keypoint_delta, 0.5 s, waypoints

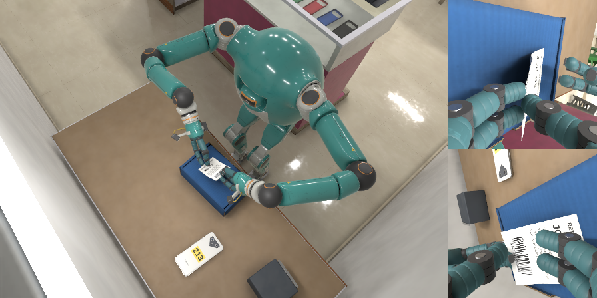R -5 1000 470, 35 58 -73, -26 81 52, 24, tips 0 -21 146, 12 20 147, -12 20 147. L 64 1021 424, -54 65 53, -46 -76 46, 0, tips 0 8 145, 12 -5 146, -12 -5 146. Base. Camera 1134, 5 89 46, 100 -6 0

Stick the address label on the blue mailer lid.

R530528475503495498500503502t500500500i500500500m500500500 L504511497500501499500501499t500488494i500509496m500507497 B500500500
